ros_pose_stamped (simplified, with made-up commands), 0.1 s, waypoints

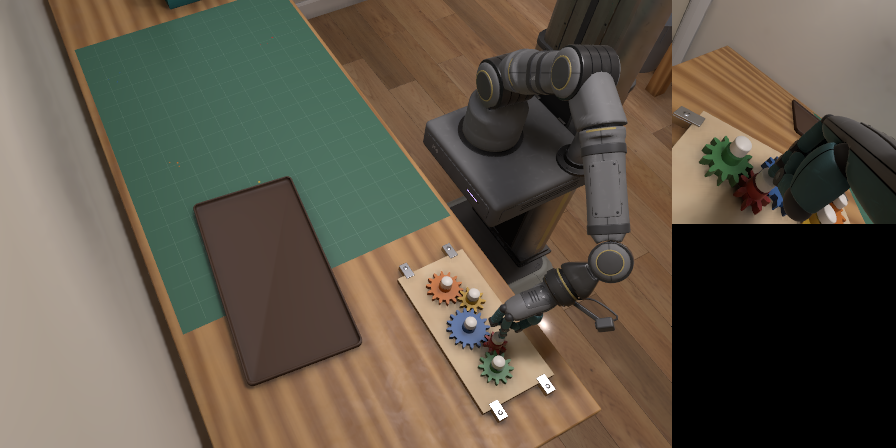R 352 436 62, 28 3 -96, 91 -31 26, 0, tips 18 37 68, 15 40 105, 5 36 63. Base. Camera 784 670 1010, -24 -50 -83, -89 45 -1
pose: {position: {x: 0.3517, y: 0.4356, z: 0.0622}, orientation: {x: 0.801, y: 0.582, z: 0.125, w: 0.071}}
gripper: {position: 0.0000}
thumb: {thumb_x: 0.0177, thumb_y: 0.0372, thumb_z: 0.0676}
index: {index_x: 0.0147, index_y: 0.0401, index_z: 0.1046}
middle: {middle_x: 0.0049, middle_y: 0.0364, middle_z: 0.0625}
base: {forward: 0.0000, left: 0.0000, turn_left: 0.000}

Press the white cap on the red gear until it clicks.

pose: {position: {x: 0.3509, y: 0.4349, z: 0.0510}, orientation: {x: 0.800, y: 0.582, z: 0.125, w: 0.071}}
thumb: {thumb_x: 0.0177, thumb_y: 0.0367, thumb_z: 0.0675}
index: {index_x: 0.0146, index_y: 0.0401, index_z: 0.1049}
middle: {middle_x: 0.0057, middle_y: 0.0361, middle_z: 0.0628}
base: {forward: 0.0002, left: -0.0004, turn_left: 0.000}
